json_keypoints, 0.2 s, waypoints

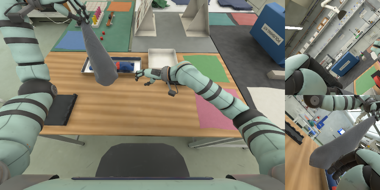R 457 4 937, 15 48 -87, 27 82 50, 36, tips 13 15 104, 18 64 105, 3 64 105. L 538 195 1167, 9 -57 -82, -14 81 -58, 0, tips 9 -33 105, 16 -41 105, 4 -42 106. Base. Head 0 52. Camera 135 0 1349, 51 0 -86, 0 -100 0
{"right": {"points": [439.4, -53.5, 1040.6, 449.8, -19.5, 922.7, 464.8, 26.6, 950.5], "thumb": [12.8, 15.3, 104.4], "index": [17.9, 63.7, 105.0], "middle": [3.4, 63.9, 105.2]}, "left": {"points": [527.0, 262.8, 1265.2, 536.6, 202.7, 1161.3, 539.3, 186.6, 1172.8], "thumb": [8.7, -32.5, 105.0], "index": [16.3, -40.9, 105.0], "middle": [4.2, -42.2, 106.2]}, "base": [0.0, 0.0, 0.000], "head": [-0.001, 0.900]}

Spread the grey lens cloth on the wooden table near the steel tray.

{"right": {"points": [439.0, -53.2, 1040.8, 449.4, -19.3, 922.8, 464.5, 27.0, 950.8], "thumb": [12.9, 15.2, 104.5], "index": [17.9, 64.0, 105.0], "middle": [3.4, 63.4, 105.2]}, "left": {"points": [547.6, 259.9, 1252.6, 558.2, 200.0, 1148.6, 560.9, 183.9, 1160.1], "thumb": [14.9, -53.0, 96.7], "index": [16.2, -27.3, 98.6], "middle": [4.2, -34.8, 102.0]}, "base": [0.0, 0.1, 0.000]}
